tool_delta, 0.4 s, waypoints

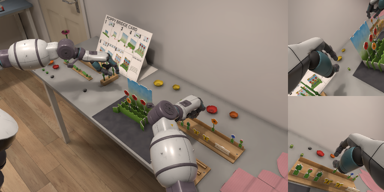R 188 797 813, 36 89 27, 72 -45 53, 0, tips 24 60 149, 30 96 154, 9 55 93. L -212 771 1121, 37 92 7, -91 38 -16, 0, tips 24 -60 149, 30 -96 155, 8 -54 93. Base. Camera 922, -3 64 77, 100 4 0

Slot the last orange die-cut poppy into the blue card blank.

R444542535499500500501t500499501m500500499 L500500500500500499500t500500500i500501500m500500500 B500500500
